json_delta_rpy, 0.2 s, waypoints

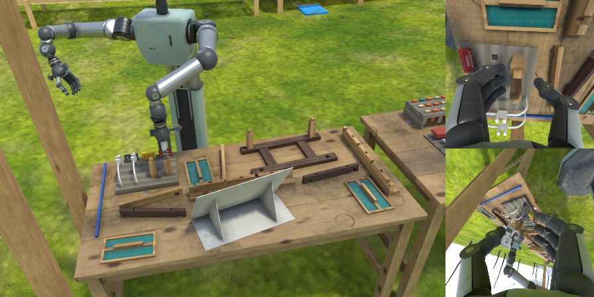R 448 -399 381, 28 50 -82, -96 7 -29, 49, tips 0 -34 145, 23 33 146, 0 33 146, -23 33 146. L 597 155 177, 0 0 -100, 91 42 0, 50, tips 0 34 145, 23 -33 146, 0 -33 147, -23 -33 147. Base. Camera 1938 865 1251, -77 -24 -59, -26 96 -6

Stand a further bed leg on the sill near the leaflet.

{"right": {"thumb": {"thumb_x": 0.0, "thumb_y": -0.4, "thumb_z": 0.1}, "index": {"index_x": 0.0, "index_y": -0.1, "index_z": 0.0}, "middle": {"middle_x": 0.0, "middle_y": -0.1, "middle_z": 0.0}, "ring": {"ring_x": 0.0, "ring_y": -0.1, "ring_z": 0.0}}, "left": {"position": {"x": -1.1, "y": 0.9, "z": -8.7}, "thumb": {"thumb_x": 0.0, "thumb_y": 0.4, "thumb_z": 0.0}, "index": {"index_x": 0.0, "index_y": -0.1, "index_z": -0.1}, "middle": {"middle_x": 0.0, "middle_y": -0.5, "middle_z": 0.0}, "ring": {"ring_x": 0.0, "ring_y": -0.4, "ring_z": 0.1}}, "base": {"forward": 0.0, "left": 0.1, "turn_left": 0.0}}
